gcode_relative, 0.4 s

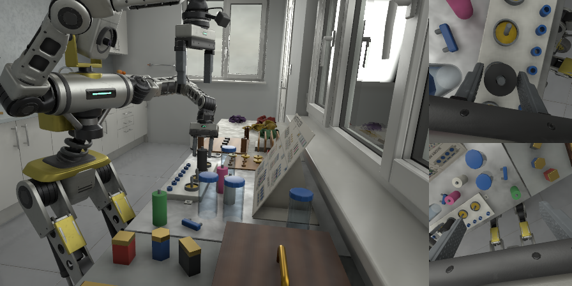R 491 -29 400, 0 0 -100, 0 -100 0, 110. L 323 289 100, 15 -40 -90, -94 -34 -1, 50. Base. Camera 895 -660 420, -46 85 -24, 87 49 3

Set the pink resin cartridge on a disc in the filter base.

T2 G91 G1 X0.1 Y0.0 Z8.1 A0.0 B0.0 C0.0 S55.1
